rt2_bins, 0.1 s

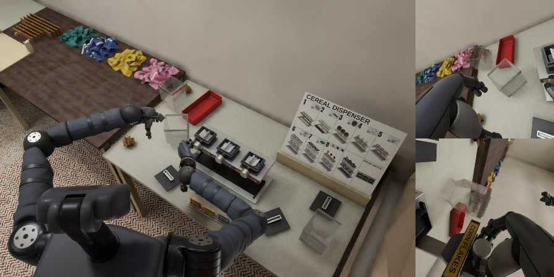R 655 -108 193, 80 -47 -37, 51 86 0, 29, tips 16 24 124, 24 67 125, 7 68 125, -10 43 56, -22 42 51. L 651 69 308, 0 1 -100, -100 3 0, 77, tips 15 -1 124, 24 -92 126, 6 -93 126, -10 -40 66, -22 -39 59. Base. Camera -195 -320 1337, 61 11 -78, 12 -99 -5

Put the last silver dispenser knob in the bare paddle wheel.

0 128 128 128 128 128 128 170 128 126 128 128 130 128 128 130 128 128 128 128 128 128 128 128 128 128 128 128 128 52 128 128 128 128 128 128 128 128 128 128 128 128 128 128 128 128 128 128
